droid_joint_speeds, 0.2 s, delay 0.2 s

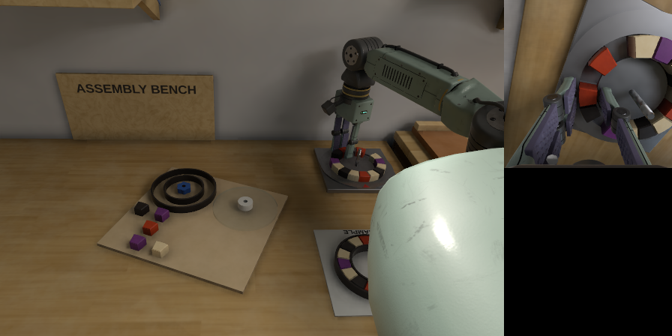R joints 33 108 -98 60 110 -92 94, 869 -29 37, -1 0 -100, -93 -38 0, 29. Torso joints 611. Base. Camera 44 261 543, 82 -5 -57, -4 -100 3

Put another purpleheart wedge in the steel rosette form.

[-0.02, 0.08, 0.06, -0.01, 0.04, -0.10, -0.26, 0.76, -0.003, 0.000, 0.000, 0.00]
